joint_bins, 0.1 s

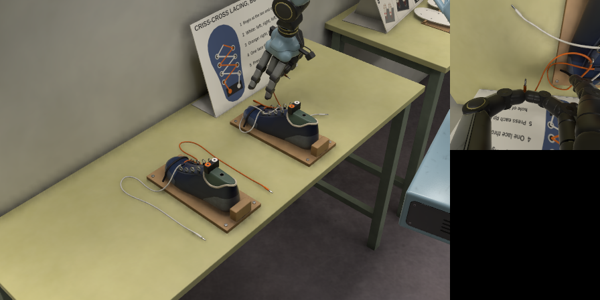R joints 40 62 12 86 -38 24 -77, 728 -459 108, 14 -20 -97, 29 95 -15, 0, tips 0 -11 158, 30 94 176, 0 8 161, -30 106 172. Torso joints 693. Base. Camera 60 969 1087, 41 -66 -63, -86 -52 -2

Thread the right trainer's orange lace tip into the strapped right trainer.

117 127 118 129 135 129 151 0 128 128 128 128 128 128 128 128 128 128 128 128 128 128 128 128
